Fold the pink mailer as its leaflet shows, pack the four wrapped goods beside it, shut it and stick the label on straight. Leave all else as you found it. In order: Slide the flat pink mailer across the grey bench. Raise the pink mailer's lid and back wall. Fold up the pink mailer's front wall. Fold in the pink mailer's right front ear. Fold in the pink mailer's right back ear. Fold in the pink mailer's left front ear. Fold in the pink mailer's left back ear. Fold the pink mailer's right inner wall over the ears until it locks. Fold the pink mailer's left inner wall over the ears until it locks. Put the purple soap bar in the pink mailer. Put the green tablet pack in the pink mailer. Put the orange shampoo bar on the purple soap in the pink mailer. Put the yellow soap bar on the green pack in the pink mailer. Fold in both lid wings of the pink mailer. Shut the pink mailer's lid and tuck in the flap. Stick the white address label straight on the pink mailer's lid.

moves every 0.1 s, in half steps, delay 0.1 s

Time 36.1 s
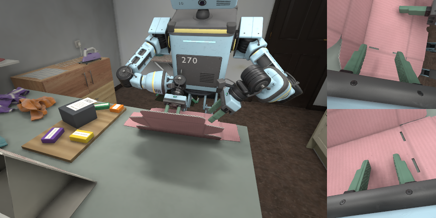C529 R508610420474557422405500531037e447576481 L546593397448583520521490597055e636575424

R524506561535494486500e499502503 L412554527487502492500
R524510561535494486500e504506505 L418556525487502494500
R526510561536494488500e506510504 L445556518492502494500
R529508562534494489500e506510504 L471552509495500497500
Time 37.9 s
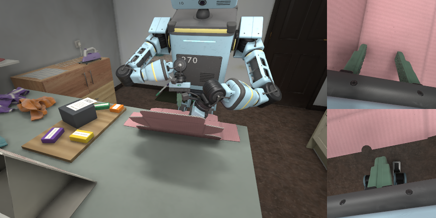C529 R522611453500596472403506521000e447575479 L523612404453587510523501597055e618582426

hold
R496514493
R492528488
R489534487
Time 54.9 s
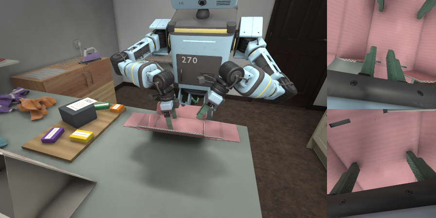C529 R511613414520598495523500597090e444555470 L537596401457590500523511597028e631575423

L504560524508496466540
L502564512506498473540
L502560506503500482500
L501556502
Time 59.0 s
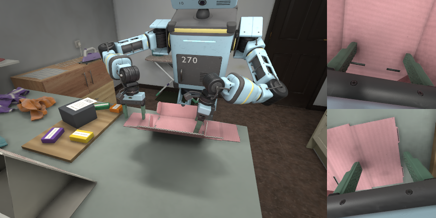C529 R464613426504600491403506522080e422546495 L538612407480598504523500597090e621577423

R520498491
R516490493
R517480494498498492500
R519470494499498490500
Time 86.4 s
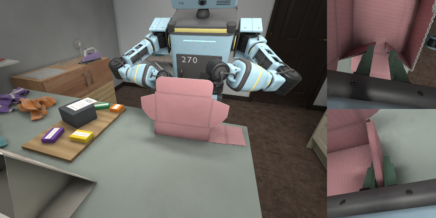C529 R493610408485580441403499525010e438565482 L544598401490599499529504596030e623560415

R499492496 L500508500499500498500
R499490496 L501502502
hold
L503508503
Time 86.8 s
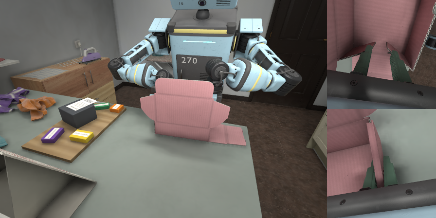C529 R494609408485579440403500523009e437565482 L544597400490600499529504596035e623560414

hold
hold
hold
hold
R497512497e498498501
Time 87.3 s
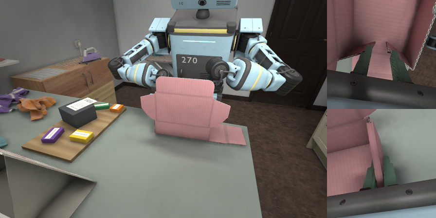C529 R494609408485578440403500523009e437565483 L544597401490600499529504596035e623560415

R496522495498500501500
R497526497
R497530497
R497530499
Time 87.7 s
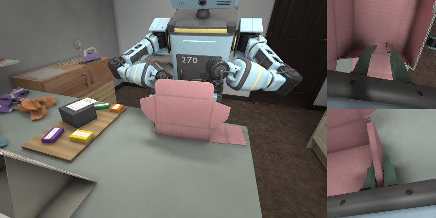C529 R494610407486579441403500523010e437564482 L544597401490600499529504596035e623560415

hold
hold
hold
hold
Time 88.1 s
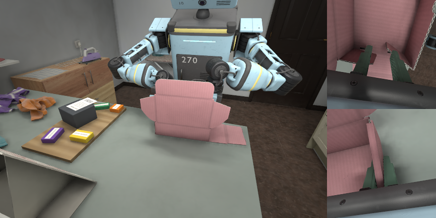C529 R494610407486579440403500523010e437564482 L544597401490600499529504596035e623560415

hold
hold
hold
R486526502499510511519
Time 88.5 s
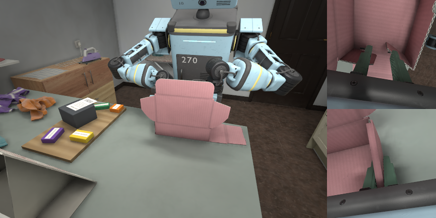C529 R494610407486579440403500523010e437564482 L544597401490600499529504596035e623560415

R477526506501518523500
R473526507503522528500
R475526506502522527516
R477526506499518521500
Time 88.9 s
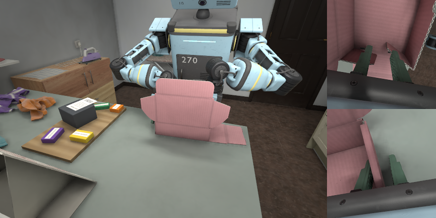C529 R490610408468578447407485534044e442565477 L544597401490600499529504596035e623560415

R485524501497508511500
R497520499497498497500
R510512497499488484500
R517504494498482475500
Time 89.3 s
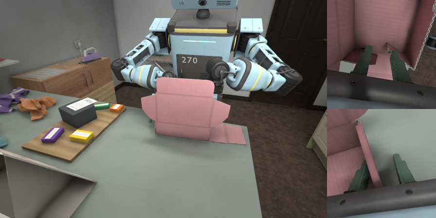C529 R491610408473580447406489531045e440565479 L544598401491600499529503596036e623560415

R519496494498482475500e474490523
R514494498499488484500
hold
hold
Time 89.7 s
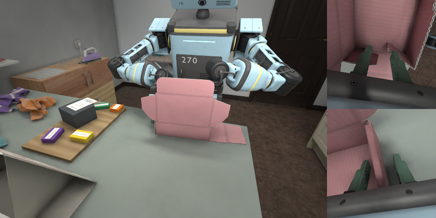C529 R493609408487582445403500523045e437564481 L544598401491600499529503596036e623560415

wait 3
R501502502
hold
R501502502
hold
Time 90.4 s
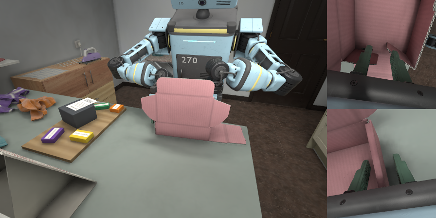C529 R494609408487582445403500523045e437564482 L544598401491600499529503596036e623560415

hold
L506478500502496499464
L513454500504488501500e510476492
L522458497508480506500
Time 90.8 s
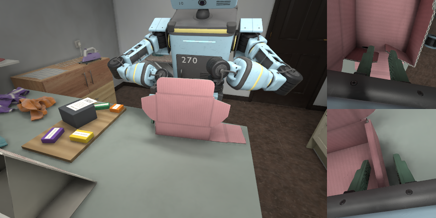C529 R494609408487582445403500523045e437564482 L545594401491600500527502596021e623559414

L533486498511472507500
L539502496513468508500
L539504496513466508500
L539504496513466506500
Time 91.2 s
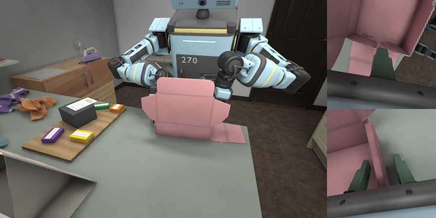C529 R494609408487582445403500523045e437564482 L552591400485599505506496600000e631558415

L539504496513466506500
L539506496513466508500
L539504496513466508500
L539504496513466508500
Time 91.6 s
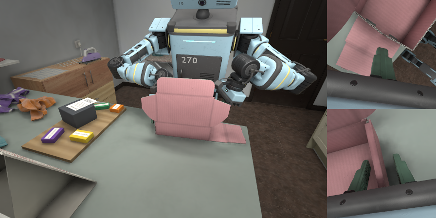C529 R494609408487582445403500523045e437564482 L561592399477597509481486597000e641560419

L538504494513466508500
L538506494513468506500
L536508495513468506500
L536512495513466508500
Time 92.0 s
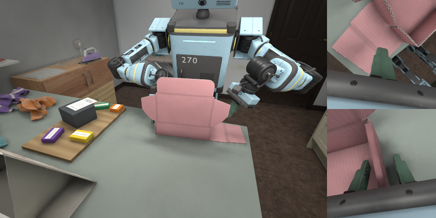C529 R494609408487582445403500523045e437564482 L570593398468594512456474586000e654562425

L536514495511466509500
L534516495511468509500
L532520496513468508500
L532524494513466506500
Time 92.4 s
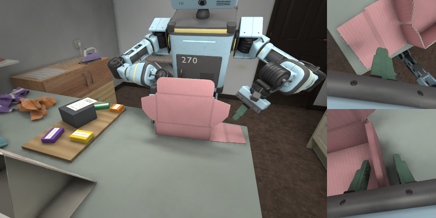C529 R494609408487582445403500523045e437564482 L576596397460591511441465572000e661562430

R500502500500500500463 L532530494513466506500
R502504499500498500500 L532532494513466508500e538494532
R502506499500496500500 L532534494513466508500e538492532
R501506497500496500500 L531534492511466509500
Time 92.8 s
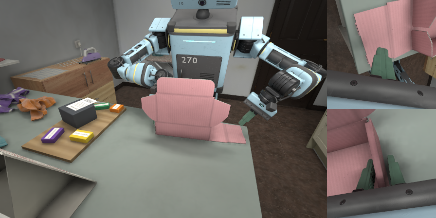C529 R494610408488582444403500522017e437564482 L583602395452587508427455551000e669562437

R499506498500496500500 L530534494511468509500
R500512500 L531534492513468506500
R500516500 L527532493513470506500
R500518500 L517520494508480504500
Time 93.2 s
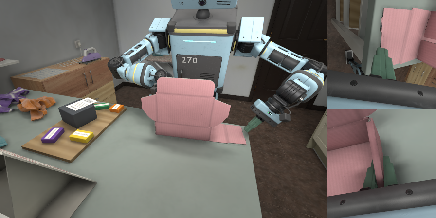C529 R494610408489582444402500520009e437564482 L591610394445583503420446526000e677560445

L508508498503492501500
hold
L497500499
hold
hold
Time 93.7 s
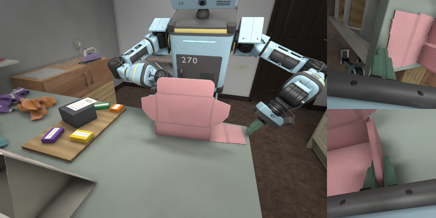C529 R494610408489582444402500520009e437564482 L592611394444583502419445522000e678560446

L497500497
hold
L497500497
hold
L499500498
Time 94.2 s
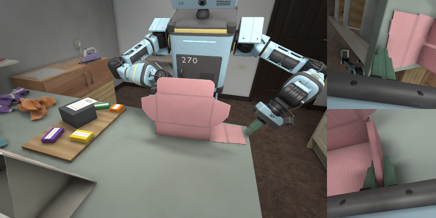C529 R494610408489582444402500520009e437564482 L591611394444583502419445522000e677561445

hold
R500518500499500498500
R499518498498500494500
R501518497499500490500
R499518498498500488500
L494502500
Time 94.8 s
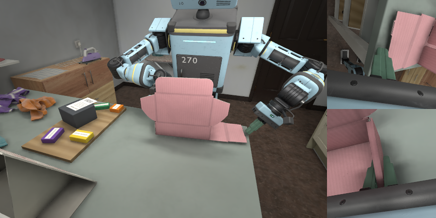C529 R494610408493582443402505520009e435565484 L591611394444583502419445522000e677560445

R500518500498500494500 L480502504
L472498505
L472490505
R500518500501500502500 L473476502501500502500
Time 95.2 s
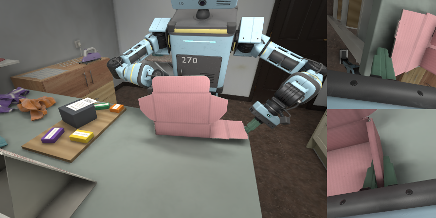C529 R494610408495582443402509520009e435565485 L588611395444583502419445522000e676562444

R502518499502500506500 L468456504501500508500
R506518500502498508500 L454444509502502512500
R506518500503498510500 L443442512505502515500
R503520501502500508500 L434446511502502518500
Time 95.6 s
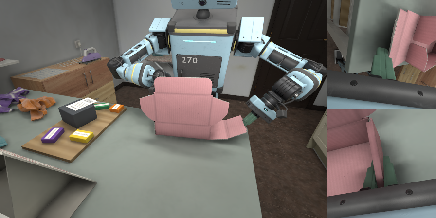C529 R494610408491582444402503520009e436565483 L580601396440580502422441522000e673562441

R503524501501500504500 L430464510498504520500
R503526501 L432490503495504518518
R506526500 L438528491495502516500
L444544483489502512540
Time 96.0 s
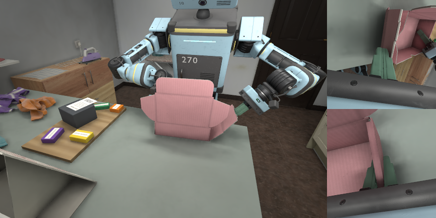C529 R493610408488582444402500520009e437564483 L570593397431572503430433524006e670565439

L455512485482500508534e482516495
L459492497475498502522
L460482500469496495500
L468484500470496491500
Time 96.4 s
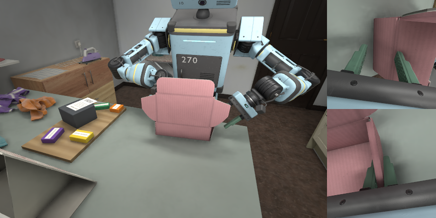C529 R494610408488582444402500520009e437564482 L559597395427568494434432533054e664570437

L476488497476494491500
L479494499482494491500
L479496499485494492500
L483500499487496494500
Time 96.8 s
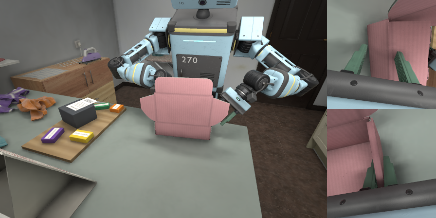C529 R494610408489582443402501520009e437564483 L554594395434571477427446542054e660571435

L489502499
hold
hold
hold
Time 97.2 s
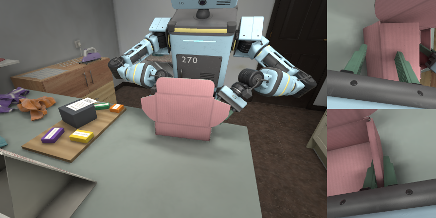C529 R494610407488582444402500520009e437564482 L552594395435571473426449543054e659572434

L486506490492496494500
L477510480482494489500
L475516481480490483500
L479522486484486478491
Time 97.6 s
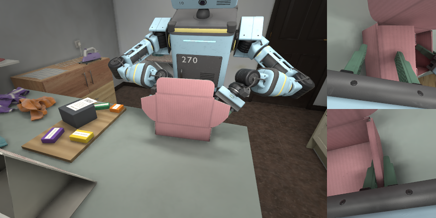C529 R494610407488582444402500521009e437565482 L549595394439572465422456546054e653574432

L485526494489482472500
L495528497494478468492
L500526500498478467500
L503528501502478468494
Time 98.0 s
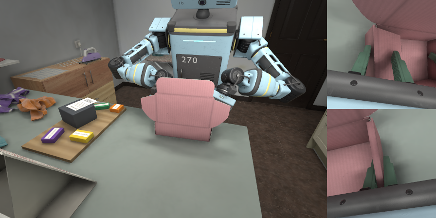C529 R494610407488582444402500521009e437565482 L546599393460578453410476537039e640577428

L504534501506480467500
L504540501510482467500
L504542499517488474500
L504540499519494481500e470496491
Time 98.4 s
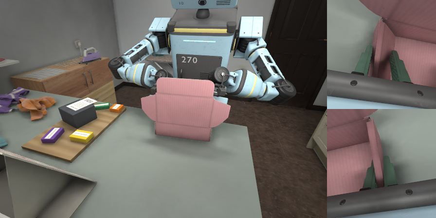C529 R494610407488582444402500521009e437565482 L547605394485587453403496523034e628578425

L508524498513496489500
L511506496504498494467
L511496494
L510492492500500500500
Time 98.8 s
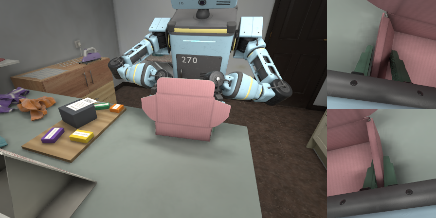C529 R494610407488582444402500520009e437565482 L548609394492591459402500521028e627577424

L501496497
hold
L496496499
hold
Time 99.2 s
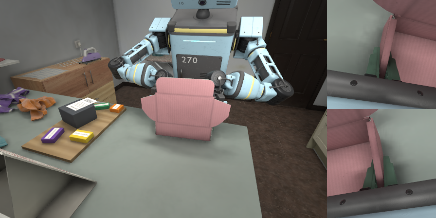C529 R494610407488582444402500521009e437565482 L550608393493591459402502520008e628577424

hold
L495504497489502506509
L494510496478502509500
L494512496470502510500
L496516499471502507509
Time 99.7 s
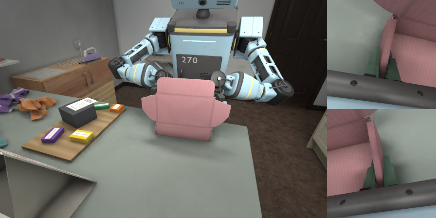C529 R494610407488582444402500520009e437565482 L550608393492588453402501520010e629578425

L496520501477502506500
L496522501485504505500
L497522503490504503500
L497522503494502500500
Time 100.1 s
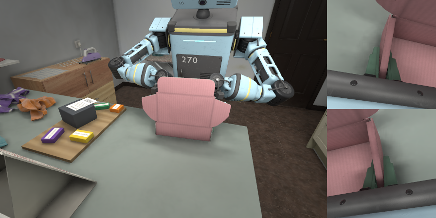C529 R494610407488582444402500520009e437565482 L550609392489579440402501519010e631580427

L505522503492496490500
L516524499492488482518
L524522496489480474500
L529522493488474470533
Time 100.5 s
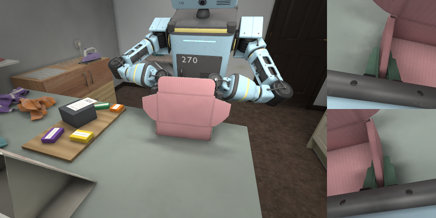C529 R495610407489582443402500519009e437565482 L551609393493579438402506518012e630580427

L519522494489482480500e473504496
L509522495
L497516497499504504500
L485510501505514515500
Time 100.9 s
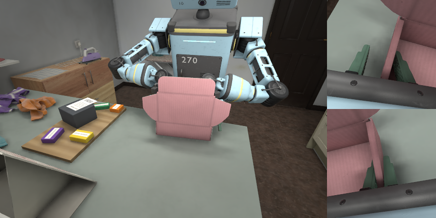C529 R495610407489582443402500519009e437565482 L554609393509577437402518507045e625580425

L479500501507518523500
L478494503509518522500
L484492501505512515500
hold
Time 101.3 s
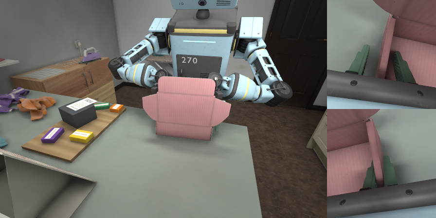C529 R495610407489582443402500519009e437565482 L550608393492582443402503519045e630580426

hold
hold
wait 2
L501504497
hold
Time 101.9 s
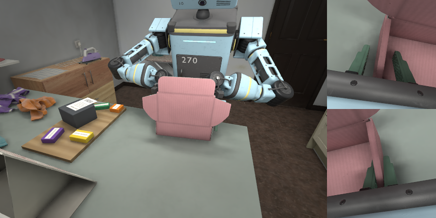C529 R495610407489582443402500519009e437565482 L549608394489581443402501521045e631580426

L501504497
hold
hold
R499522503 L499472504
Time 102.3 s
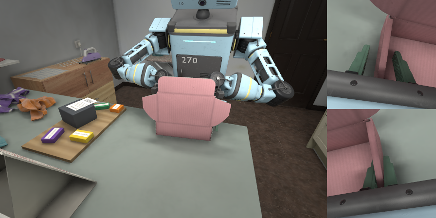C529 R495610407489582443402500519009e437565482 L550608393489581443402501521045e631580427

R501516502 L504442511
R501512502502500499500 L505428515e494472481
R498508501 L504434513500502500489
R477508493502502499500 L504450494500516500500
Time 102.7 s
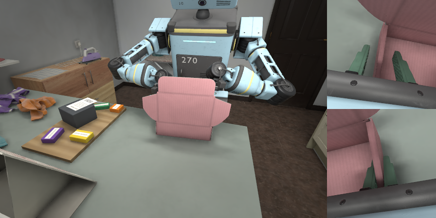C529 R495610407489582443402500519009e437565482 L551596396488581443402501521045e630577424

R451508485502506499500 L503472478501530502500
R437508481502508499500e478484516 L503482470499536503500
R435508481503508501500 L502484468499538503500
R435508481503508501500 L503484470499538503500
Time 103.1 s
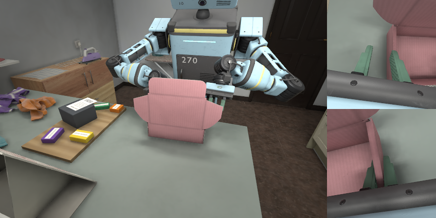C529 R483610404487582444403500523009e433562485 L551589391473581447411500545034e639570422

R435508481502508499500 L503482470499538503500
R435508481502508499500 L503482470499538503500
R435508481502508499500 L503482470499538504500
R435508481503508501500 L503484472499538504500
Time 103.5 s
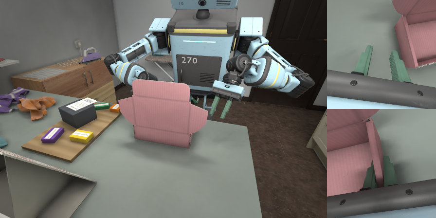C529 R472610400484582444404501528009e430561488 L552585385460580455424499566034e645566423

R439506482503508501525 L503484472499538503500
R460504488 L505482471499538503500
R484496497e496488501 L505482471499538503500
R499458509e490474501 L506482473499538503500
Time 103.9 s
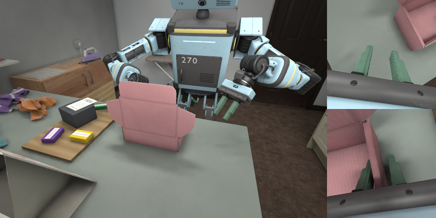C529 R462611397482582446405500532033e428560490 L553581379447579468446497584034e650562423

R502424518502500499539e483464506 L506484475499536503500
R482422516506496498500e480460511 L506484475499538503500
R456438508512492498500 L506480473499538503500
R429456502520486496500 L506482473499538503500
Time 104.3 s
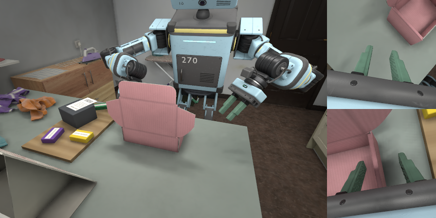C529 R459596400483584448405499530070e425553491 L554577374438577484472497596034e650559422

R415470498523484494500 L506484473499538503500
R409472492525484494500 L508484472498538501500
R410470487526482496500 L508482474496538501500
R411468485524482496500 L508484474497538503500
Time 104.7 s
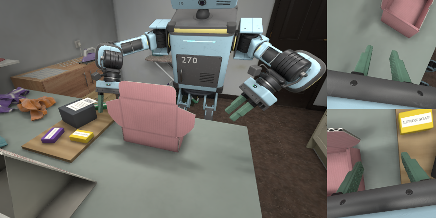C529 R441589399492592462402499519073e422545493 L556573368435576502500497600034e644556419

R413470484524484496500 L508484474499538503500
R412472482520486498500 L508482474499536503500
R416474481516488497500 L508484474499534503500
R443484487510492499500 L507490483498522501500
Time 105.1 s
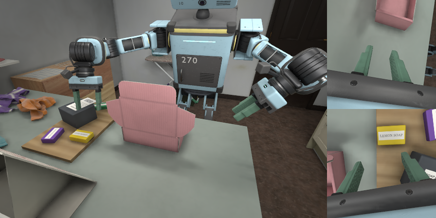C529 R422583395498597477400500507073e426539486 L558569362436575519527499596034e635552414

hold
hold
R498500501 L500500500500500500500
hold
